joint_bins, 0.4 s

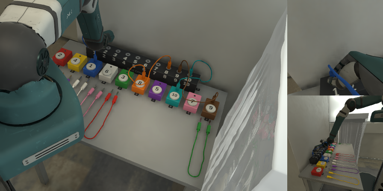R joints -45 92 63 -29 62, 535 522 813, -4 71 -70, 100 -1 -6, 4, tips 16 34 124, 16 61 125, 7 45 62. Torso joints 831. Base. Camera -12 -411 1653, 46 48 -75, 79 -60 9

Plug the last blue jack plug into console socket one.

128 125 132 126 127 19 128 127 128 128 129 128 128 128 128 128 128 128 128
